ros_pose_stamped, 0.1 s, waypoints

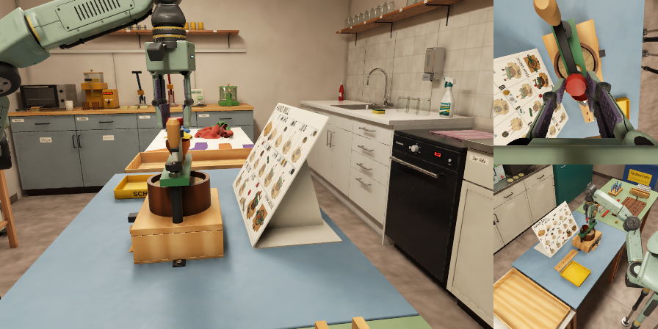R 703 -306 260, 1 0 -100, -91 41 0, 36. Base. Camera 661 -1011 337, 25 94 -25, 96 -27 -1
pose: {position: {x: 0.7034, y: -0.3058, z: 0.2603}, orientation: {x: -0.544, y: 0.839, z: 0.000, w: 0.003}}
gripper: {position: 0.0357}
base: {forward: 0.0000, left: 0.0000, turn_left: 0.000}

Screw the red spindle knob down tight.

pose: {position: {x: 0.7026, y: -0.3055, z: 0.2584}, orientation: {x: -0.210, y: 0.978, z: 0.003, w: 0.001}}
gripper: {position: 0.0291}
base: {forward: 0.0001, left: 0.0000, turn_left: 0.000}
